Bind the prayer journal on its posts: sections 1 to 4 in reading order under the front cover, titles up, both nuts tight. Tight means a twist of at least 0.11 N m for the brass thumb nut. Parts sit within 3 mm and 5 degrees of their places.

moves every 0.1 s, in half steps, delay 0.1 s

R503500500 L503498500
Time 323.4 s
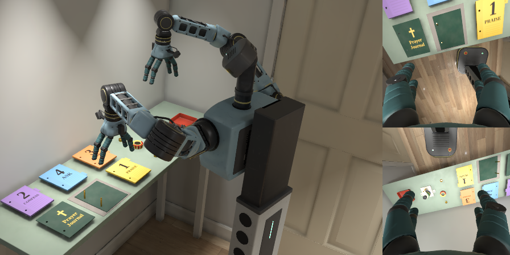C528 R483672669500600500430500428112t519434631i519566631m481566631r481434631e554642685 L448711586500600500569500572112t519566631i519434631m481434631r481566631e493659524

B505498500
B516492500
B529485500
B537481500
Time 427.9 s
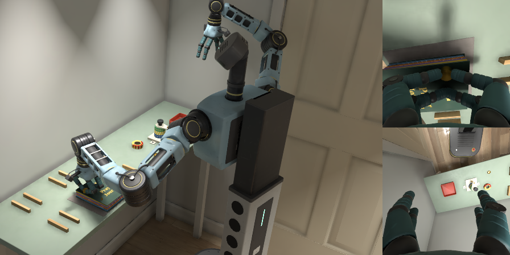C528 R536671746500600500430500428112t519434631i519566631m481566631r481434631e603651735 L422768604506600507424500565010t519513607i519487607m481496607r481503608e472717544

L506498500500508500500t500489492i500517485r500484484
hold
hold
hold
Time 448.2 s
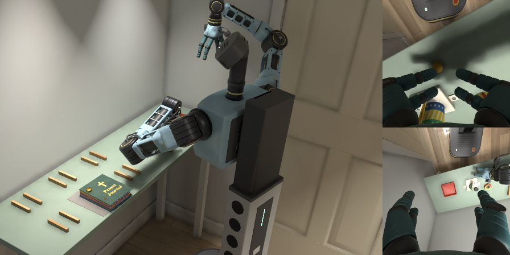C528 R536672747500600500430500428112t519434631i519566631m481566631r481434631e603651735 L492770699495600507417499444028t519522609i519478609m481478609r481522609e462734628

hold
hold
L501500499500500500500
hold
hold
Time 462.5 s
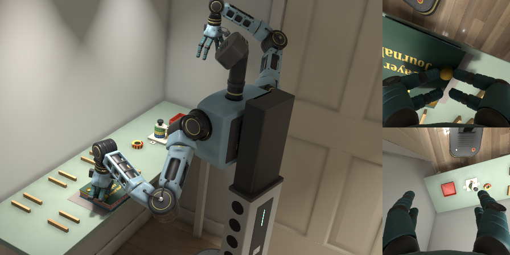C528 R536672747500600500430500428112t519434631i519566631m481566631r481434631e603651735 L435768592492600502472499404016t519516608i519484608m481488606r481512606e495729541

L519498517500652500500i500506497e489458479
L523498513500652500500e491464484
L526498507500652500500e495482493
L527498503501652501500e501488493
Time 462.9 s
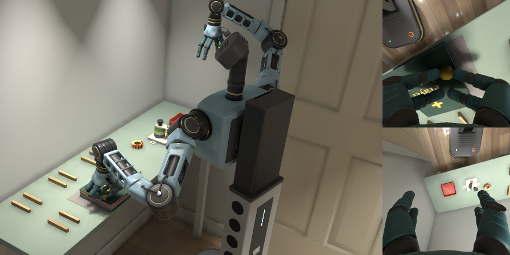C528 R536671746500600500430500428112t519434631i519566631m481566631r481434631e603651736 L438768595497600508409500458016t519516608i519484608m481490605r481510605e493723538

L527498497501652501500e500494497
L526498491500650500500e500496497
L525498487500650500500
L520498483500652500500e494486495
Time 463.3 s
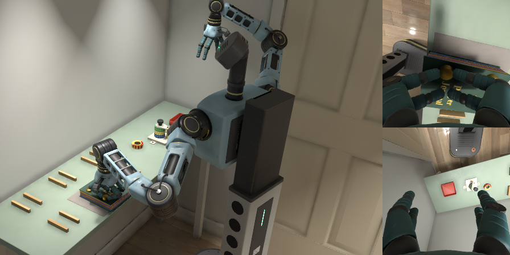C528 R536672746500600500430500428112t519434631i519566631m481566631r481434631e603651736 L442767595504600508409500541016t519516608i519484609m481490605r481510605e493721537

L517498481500652500500e498492496
L513498477500652500500
L507498474501652501500e501496499
L501500474500652500500e498492496
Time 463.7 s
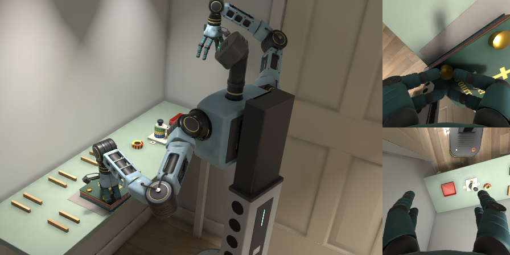C528 R536671746500600500430500428112t519434631i519566631m481566631r481434631e603651736 L445767592509600503472500596016t519516608i519484609m481490605r481510605e493720536

L497500476501652501500e500494497
L492498476499652501500e499496499
L486498480499652501500e497498500
L482498484499650501500e500502500
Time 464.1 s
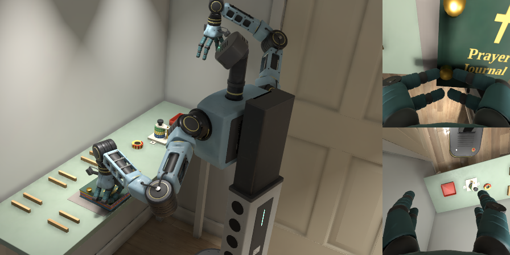C528 R536672746500600500430500428112t519434631i519566631m481566631r481434631e603651736 L444768588508600495554500584016t519516608i519484609m481490605r481510605e493719536

L481498488500650500500e500506503
L478498494500652500500e500500500
L477498498500652500500e497492497
L479498503500644500500e499498499
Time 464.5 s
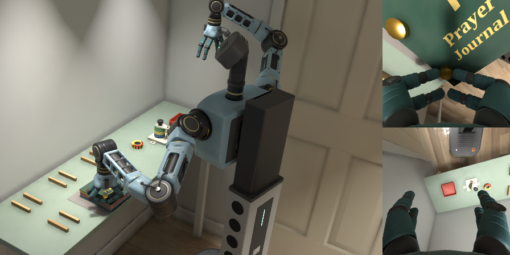C528 R536671746500600500430500428112t519434631i519566631m481566631r481434631e603651736 L441768586502600491599500515016t519516608i519484609m481490605r481510605e493719536

L486498504500604500500e500502500
L493498502501558501500t500497499
hold
Lm500499501r500501501
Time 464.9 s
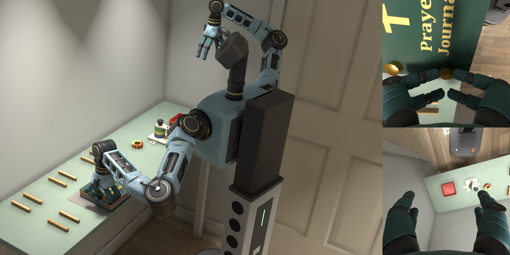C528 R536672747500600500430500428112t519434631i519566631m481566631r481434631e603651736 L437768586496600492588500452016t519516608i519484609m481490605r481510605e493719536

hold
L503500500500500500500
Li500505497
hold
L503498500500498500500t500499499i500503498
L503496500500496500500t500501500i500501500
L505496497500478500500t500502500i500498500m500498500r500502500
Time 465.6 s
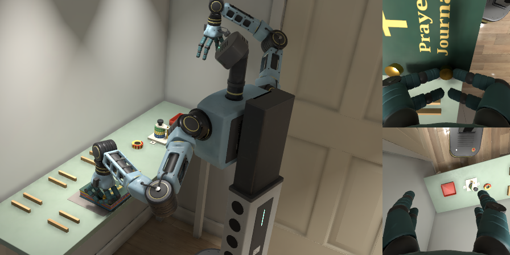C528 R536671746500600500430500428112t519434631i519566631m481566631r481434631e603651736 L437768586496600492586500450016t519516608i519484609m481489606r481510606e493719536

L510494495500450500500t500504500i500496500m500495500r500504500
L515496495500416500500r500504500
L520496496500388500500t500501500r500503500
L524498500500368500500m500496501r500505501
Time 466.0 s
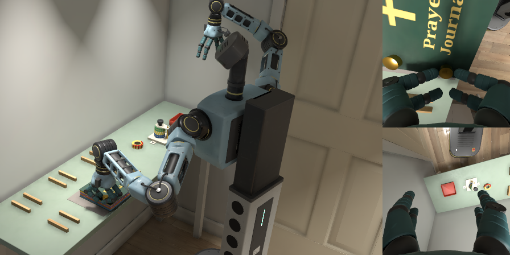C528 R536671746500600500430500428112t519434631i519566631m481566631r481434631e603651736 L438767586498600492596500471023t519520608i519480609m481486606r481513606e493720536

L524498503500358500500t500500501m500496502r500505502e506530514
L525500508500354500500m500496502r500505502e506524511
L523500513500352500500e502508504
L519498517500352500500m500498501r500502501e499502501
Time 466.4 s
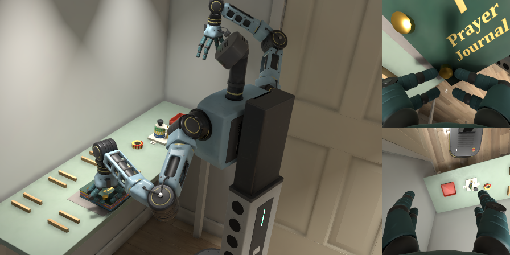C528 R536672747500600500430500428112t519434631i519566631m481566631r481434631e603651736 L442767586504600492589500545024t519520609i519479609m481482608r481518608e495725539

L515498519500352500500e499500501
L510498522500352500500e500504503
L506500524500352500500e499506504
L500500524501352499500e499506504
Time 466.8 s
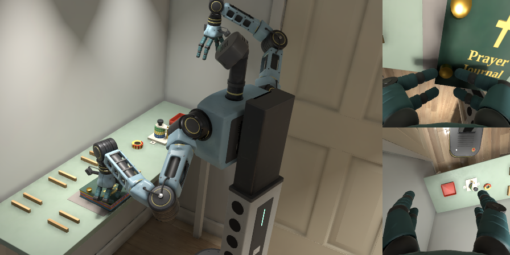C528 R536671746500600500430500428112t519434631i519566631m481566631r481434631e603651736 L445767590508600498526500596025t519520609i519479609m481480609r481520609e495726539

L496500523501352499500e499504501
L490498520501352499500
L487498518500352500500e500508506
L482498514500352500500e502512507
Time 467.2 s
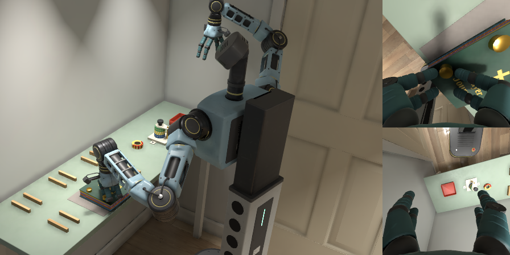C528 R536672747500600500430500428112t519434631i519566631m481566631r481434631e603651736 L444767594508600505446500584025t519520609i519479609m481480609r481520609e495727540

L481500510500352500500e503514508
L479500505500352500500e500508506
L477498501500352500500e500512508
L477498496500352500500e502510507
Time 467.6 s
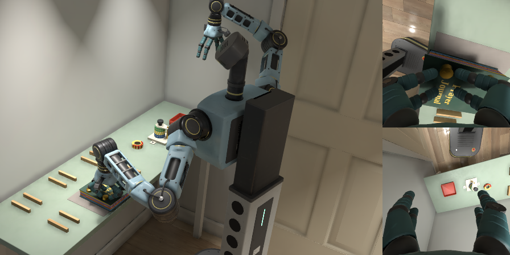C528 R536672747500600500430500428112t519434631i519566631m481566631r481434631e603651736 L441767596502600509401500516025t519520609i519479609m481480609r481520609e495729541

L478498491500352500500e500508506
L482500487500354500500e500504503
L486500482500354500500e500500500
L489500479500352500500e500500500
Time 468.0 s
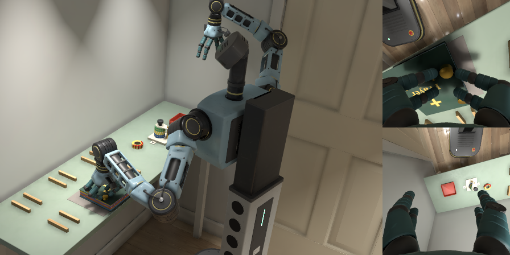C528 R536672747500600500430500428112t519434631i519566631m481566631r481434631e603651736 L437767595495600507422500438025t519520609i519479609m481480609r481520609e495730542

L492498476500352500500e500500500
L496498475500352500500e503512508
L501498474500352500500e507526517
L506500478500378500500
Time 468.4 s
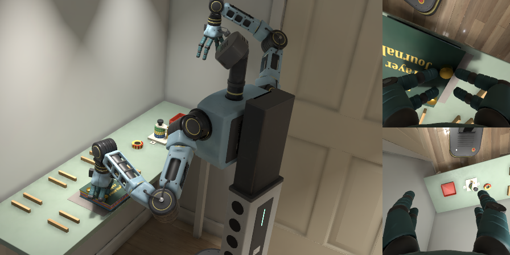C528 R536671746500600500430500428112t519434631i519566631m481566631r481434631e603651736 L435767591492600501494500400025t519520609i519479609m481480609r481520609e495731542

L506500487499422501500
hold
hold
L501498499500498500500
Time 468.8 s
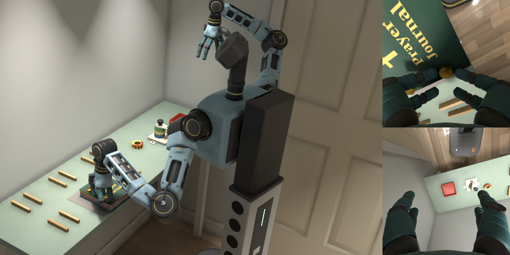C528 R536672747500600500430500428112t519434631i519566631m481566631r481434631e603651736 L435767588492600496546500411025t519520609i519479609m481480609r481520609e496735545

hold
Lt500495500i500505500m500505501r500495501
L501500501500502500500
L503502503500506500500t500495500i500505500m500505500r500495500
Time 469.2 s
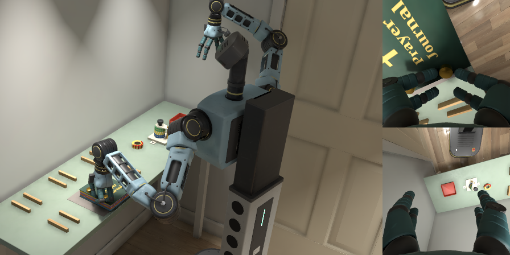C528 R536671747500600500430500428112t519434631i519566631m481566631r481434631e603651736 L435767588492600496547500412023t519519609i519480609m481481609r481519609e496735545

L502502504500518500500t500499499i500502499m500501499r500499499
L500502506500536500500t500498497i500504497m500502497r500498497
L498502511500574500500t500497496i500505495m500504496r500496496
L500500518500610500500i500505496
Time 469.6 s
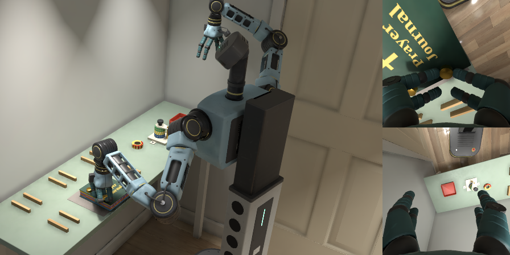C528 R536671746500600500430500428112t519434631i519566631m481566631r481434631e603651736 L435767589492600496540500408017t519517609i519483609m481485608r481515608e496734544

L501500523501636501500t500495498i500506497m500504498r500496498
L507498525501648501500
L511498523501652501500r500499500
L515498522500652500500
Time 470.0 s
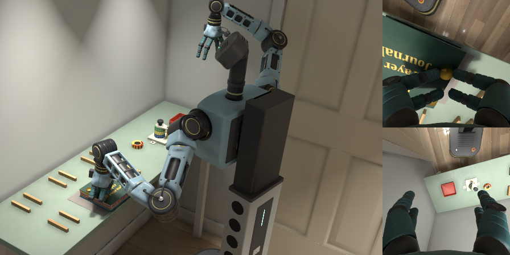C528 R536671746500600500430500428112t519434631i519566631m481566631r481434631e603651736 L435767592492600502473500404016t519516608i519484608m481489605r481511605e495729541

L521500519500652500500
L525500514500652500500
L526500510501652501500e498486493
L529500504501652501500
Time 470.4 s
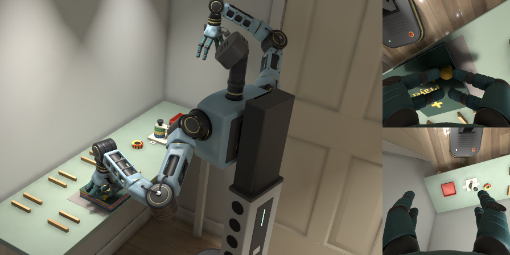C528 R536671746500600500430500428112t519434631i519566631m481566631r481434631e603651736 L438767595497600508409500458016t519516608i519484608m481490605r481511605e493723538

L528500498501650501500e501498499
L526500491500652500500t500496499m500499501e500494497
L525500487500652500500
L522498482500652500500e500494497
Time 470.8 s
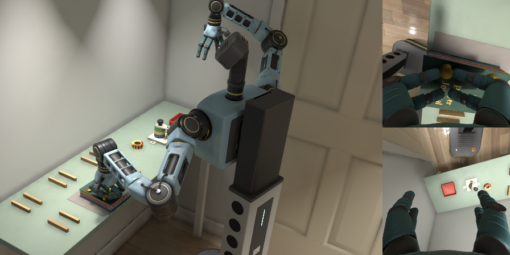C528 R536672747500600500430500428112t519434631i519566631m481566631r481434631e603651736 L442768596504600508409500541015t519516608i519484608m481490605r481511605e493721537

L517500478500652500500t500497498i500505498r500501501e498492496
L511500475500652500500i500504498m500499501e497488495
L506500476500652500500e501496496
L501500474500652500500r500501501e498490496
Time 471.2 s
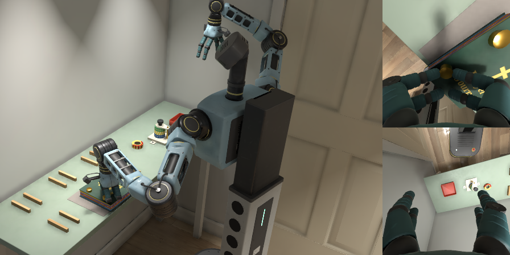C528 R536672747500600500430500428112t519434631i519566631m481566631r481434631e603651736 L445768592509600502472500596016t519516609i519484609m481489606r481511606e493720536

L496500475500652500500e500498500
L490500478500652500500e498492496
L485500481500652500500e500500500
L482500484500652500500e499498499
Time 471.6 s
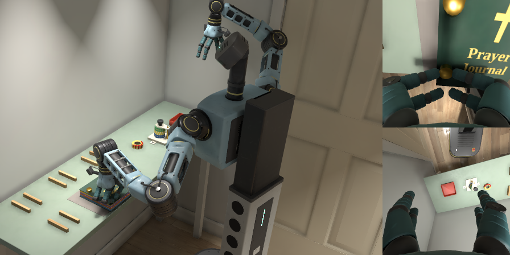C528 R536671746500600500430500428112t519434631i519566631m481566631r481434631e603651736 L444768588508600495554500584016t519516608i519483609m481488607r481512607e493719536

L480498490500652500500e501506501
L478498494500652500500e499496499
L476498500500652500500e500502500
L478500504499644501500e499498499
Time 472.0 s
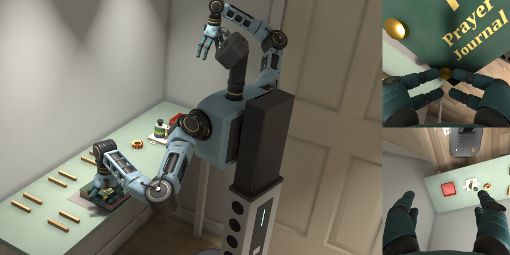C528 R536671746500600500430500428112t519434631i519566631m481566631r481434631e603651736 L441768586502600491599500514016t519516608i519483609m481488607r481512607e493719536

L485498505499604501500
L493498505500558500500
L499498501500522500500
hold
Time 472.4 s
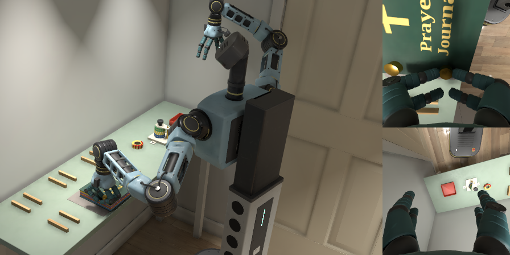C528 R536671746500600500430500428112t519434631i519566631m481566631r481434631e603651736 L438768586496600492587500451016t519516609i519483609m481488607r481512607e492718536

hold
hold
L503498500500496500500t500499500i500503499
L504496498500488500500t500501500i500501500
L508496497500464500500t500502500i500498500m500498500r500502500
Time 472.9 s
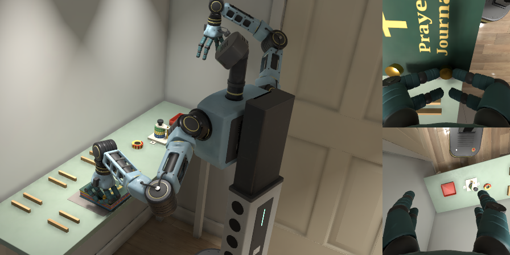C528 R536671746500600500430500428112t519434631i519566631m481566631r481434631e603651736 L437768587496600492586500449016t519516609i519483609m481488607r481512607e492718536

L512496495500434500500t500504499i500496499m500495500r500505500
L520496496500400500500i500496499
L523498499500376500500t500502500m500496500r500504500
L524498503500362500500i500499500m500496501r500504501
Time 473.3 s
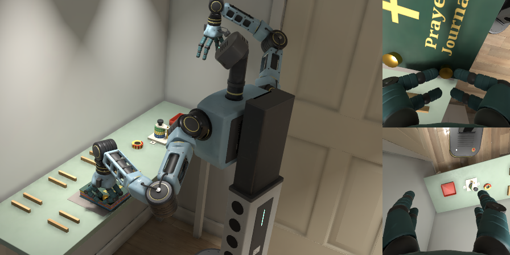C528 R536672747500600500430500428112t519434631i519566631m481566631r481434631e603651736 L439767586498600491597500478023t519520608i519480609m481485607r481515607e493720536

L524500506500356500500m500496502r500503502e506528514
L523500510500354500500r500503502e505520510
L521500513500352500500e502508504
L517498517500352500500e499500501
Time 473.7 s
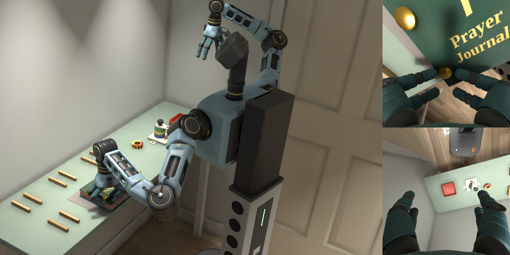C528 R536672747500600500430500428112t519434631i519566631m481566631r481434631e603651736 L443767587505600493584500554025t519520609i519479609m481481608r481519608e494725539

L514498520500352500500e499502501
L508498524500352500500e499500501
L503498524501352499500e499506504
L497498524501352499500e500512506
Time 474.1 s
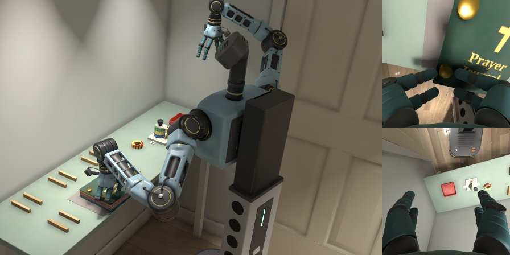C528 R536672746500600500430500428112t519434631i519566631m481566631r481434631e603651736 L445767590508600498517500599025t519520609i519479609m481480609r481520609e495726539

L494500522501352499500e499506504
L488500519500352500500
L485500516500352500500e502510507
L481500512500352500500e502512507
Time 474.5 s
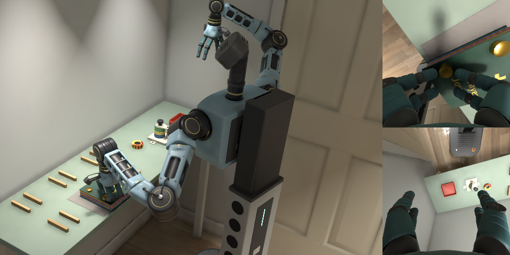C528 R536671747500600500430500428112t519434631i519566631m481566631r481434631e603651736 L444767594507600506438500578025t519520609i519479609m481480609r481520609e495727540

L479498508500352500500e502516510
L478498504500352500500e500508506
L477498498500352500500e502512507
L478500494500354500500e500504503
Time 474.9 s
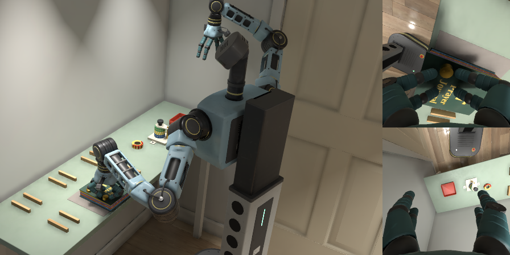C528 R536671747500600500430500428112t519434631i519566631m481566631r481434631e603651736 L440767596501600509400500506025t519520609i519479609m481480609r481520609e495730541

L481500488500354500500e502506504
L482500484500352500500e500500500
L486498480500352500500e500502500
L490498478500352500500e500498497
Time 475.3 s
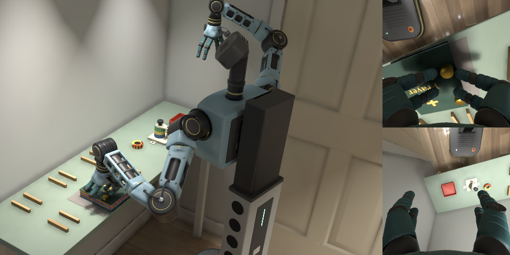C528 R536671747500600500430500428112t519434631i519566631m481566631r481434631e603651736 L437767595494600506428500430025t519520609i519479609m481480609r481520609e495730542

L496498475500352500500e501502501
L501500474500352500500e505514510
L504500477500360500500e507526517
L506500484500400500500
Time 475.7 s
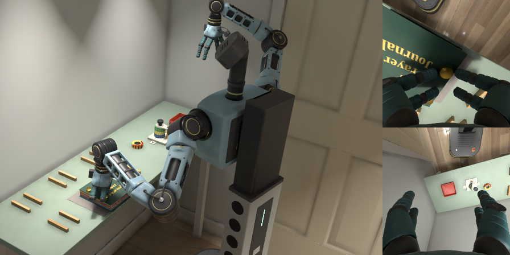C528 R536671747500600500430500428112t519434631i519566631m481566631r481434631e603651736 L435767591492600500504500400025t519520609i519479609m481480609r481520609e495731542

L504498493499444501500
hold
L501498499
hold
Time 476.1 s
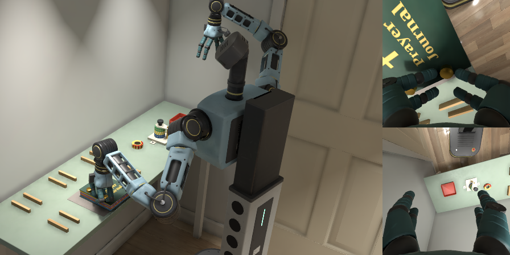C528 R536672747500600500430500428112t519434631i519566631m481566631r481434631e603651736 L436767589492600496547500411025t519520609i519479609m481480609r481520609e496734544

hold
L501502499500504500500t500495500i500505500m500505500r500495500
L501504499500508500500
L500504500500518500500t500495500i500505500r500495500
L499502504501536501500t500500499i500500499m500500499r500500499
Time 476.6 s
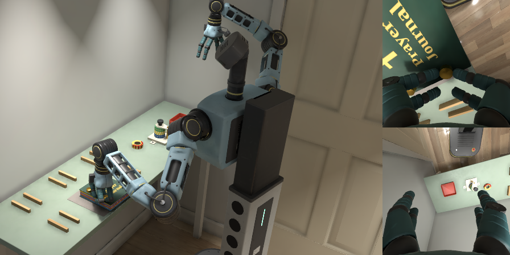C528 R536671747500600500430500428112t519434631i519566631m481566631r481434631e603651736 L435767589492600496544499410018t519517609i519482609m481484609r481516609e496734544

L498500511501574501500t500499499i500502498m500502498r500498498
L500500518500610500500t500498498i500505496m500504497r500496497
L501500523500636500500t500497498i500506497m500505497r500495497
L506500524500648500500t500496498m500504498r500496498
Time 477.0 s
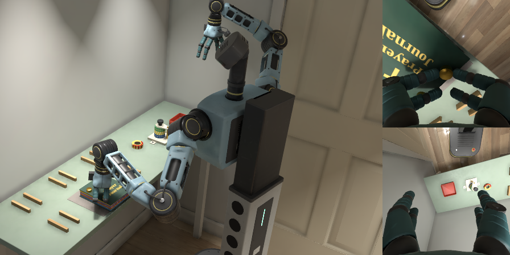C528 R536672747500600500430500428112t519434631i519566631m481566631r481434631e603651736 L435768591491600499503500400017t519516608i519483608m481487607r481513607e496731542

L510498522500650500500i500505498
L517498520500652500500t500495498i500505498r500498500
L519498517500652500500m500501500
L523500513500652500500t500496498e497484492
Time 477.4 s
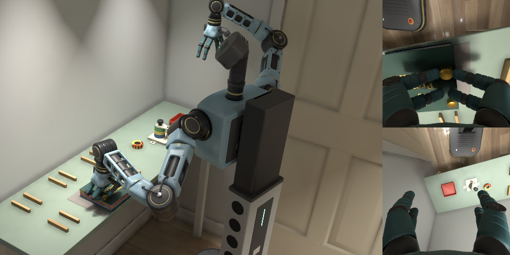C528 R536671746500600500430500428112t519434631i519566631m481566631r481434631e603651736 L436768594494600506427500432016t519516608i519484608m481489605r481510606e494725538

L526498510501652501500e498486493
L527498503501652501500e501498499
L528500498500652500500e503498497
L526500491500652500500t500497499m500499501r500501501
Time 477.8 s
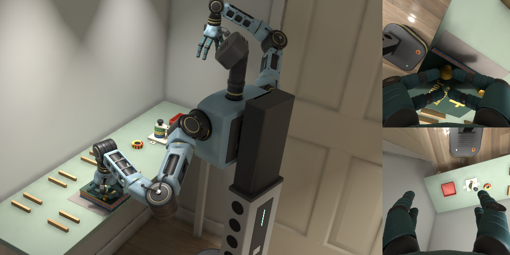C528 R536672746500600500430500428112t519434631i519566631m481566631r481434631e603651736 L440768596501600509401500511016t519516608i519484608m481490605r481510606e493722537

L525500487500652500500e498488496
L522498482500652500500e498490496
L519500479500652500500i500504498r500501500e497486495
L513500477500652500500e500496497
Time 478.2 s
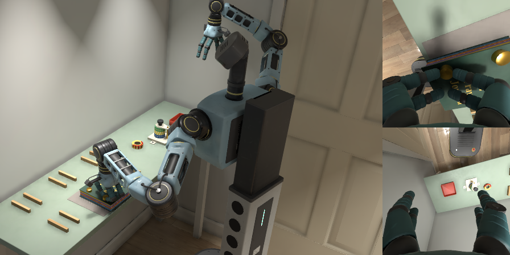C528 R536672746500600500430500428112t519434631i519566631m481566631r481434631e603651736 L444768594507600505443500582016t519516609i519484608m481489606r481510606e493721537

L507500474500652500500e498490496
L501500474500652500500e497490497
L496500475500654500500e497492497
L492500476500654500500e499494499
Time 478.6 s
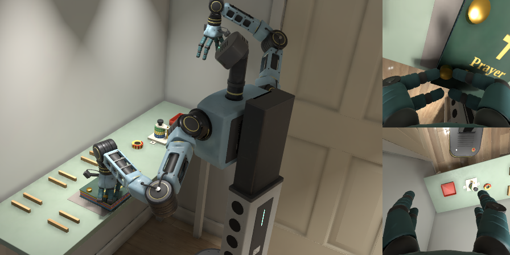C528 R536671746500600500430500428112t519434631i519566631m481566631r481434631e603651736 L445768590509600498525500597016t519516609i519484608m481489606r481511606e493719536

L486500480500652500500e500502500
L482498484500652500500t500497498i500505498m500501500r500499500e503506500
L478498489501652501500t500497499e500502500
L477498493501652501500i500504499m500500501r500500501e499500501
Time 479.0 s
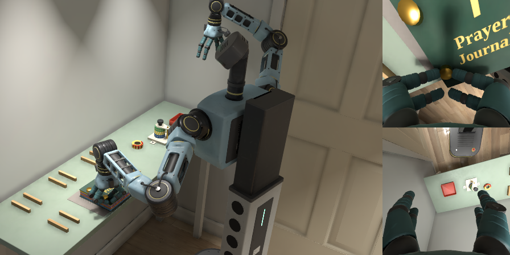C528 R536672747500600500430500428112t519434631i519566631m481566631r481434631e603651736 L442768586504600492590500543014t519515608i519484608m481489606r481511606e493719536

L476498500499652501500t500497499m500499501e499498499
L478500504499644501500t500498499i500504498r500501501e494490498
L485500505499606501500i500503498m500498501r500502501
hold
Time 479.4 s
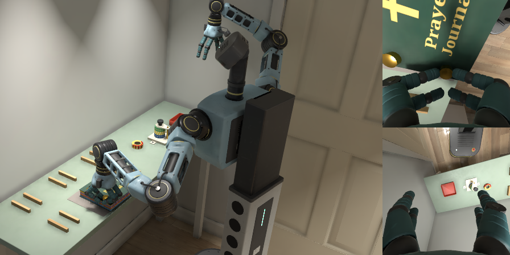C528 R536671746500600500430500428112t519434631i519566631m481566631r481434631e603651736 L438768586497600492593500462016t519516609i519483609m481489607r481511607e493718536

L499500501500522500500t500498499m500498501r500502501
Lr500501500
Lt500497499i500504498m500501500r500499500
Li500505497r500499499
